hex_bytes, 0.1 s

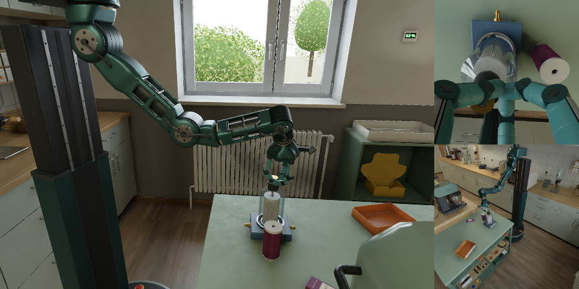R 206 425 768, -1 100 1, -52 0 -85, 0, tips 0 -10 146, 2 1 145, -8 4 146. Base. Camera 640, 0 35 94, 100 0 0

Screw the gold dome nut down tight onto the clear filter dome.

7FC7FA8048027FB808E9C80077B8638D687B8A373D86F89E800800800
